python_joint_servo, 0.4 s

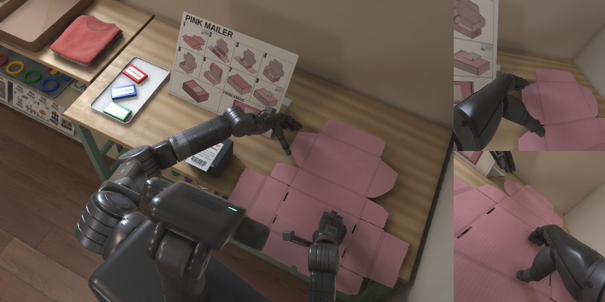R joints 7 14 -28 110 0 -61 25, 452 -89 760, 18 10 -98, 97 17 20, 76, tips 14 1 124, 21 92 125, 4 92 125, -12 93 122, -28 94 107. L joints 42 30 -40 76 55 -40 58, 630 137 841, 15 -76 -63, -95 -28 12, 96, tips 15 12 123, 21 -106 124, 4 -106 125, -13 -107 122, -28 -104 102. Torso joints 296. Base. Camera -88 -143 1924, 43 32 -84, 62 -79 1
right.servo_j([0.124, 0.248, -0.485, 1.922, 0.003, -1.063, 0.434])
right.gripper.move(0.076)
right.move_thumb(0.014, 0.001, 0.124)
right.move_index(0.021, 0.092, 0.125)
right.move_middle(0.004, 0.092, 0.125)
right.move_ring(-0.012, 0.093, 0.122)
right.move_little(-0.028, 0.094, 0.107)
left.servo_j([0.729, 0.530, -0.705, 1.323, 0.958, -0.691, 1.008])
left.gripper.move(0.096)
left.move_thumb(0.015, 0.012, 0.123)
left.move_index(0.021, -0.106, 0.124)
left.move_middle(0.004, -0.106, 0.125)
left.move_ring(-0.013, -0.107, 0.122)
left.move_little(-0.028, -0.104, 0.102)
torso.move(0.296)
base.move(0.000, 0.000, 0.000)

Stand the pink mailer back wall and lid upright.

right.servo_j([0.100, 0.254, -0.483, 1.926, -0.018, -1.014, 0.443])
right.gripper.move(0.075)
right.move_thumb(0.016, 0.002, 0.124)
right.move_ring(-0.012, 0.092, 0.122)
left.servo_j([0.826, 0.340, -0.675, 0.921, 1.255, -0.531, 0.667])
left.move_thumb(0.015, 0.013, 0.123)
left.move_middle(0.004, -0.107, 0.125)
